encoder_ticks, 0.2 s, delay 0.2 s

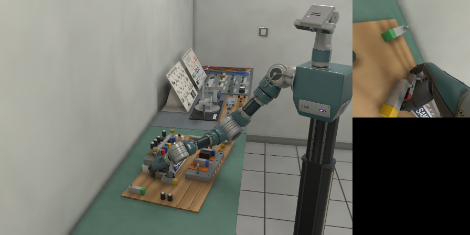R joints 22 31 -5 68 -15 -91 48, 479 -516 33, -43 -20 -88, 43 -91 0, 87, tips 15 -4 125, 24 98 126, 6 98 126, -10 40 66, -21 39 60. Torso joints 842. Base. Camera 1581 572 959, -69 -62 -38, -67 74 -1
2299,2396,1988,2821,1872,1017,2593,87,15,-4,125,24,98,126,6,98,126,-10,40,66,-21,39,60,842,0,0,2048

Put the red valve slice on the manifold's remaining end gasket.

2298,2396,1988,2822,1872,1017,2593,77,15,2,125,24,93,126,6,92,126,-10,40,65,-21,39,60,842,0,0,2048
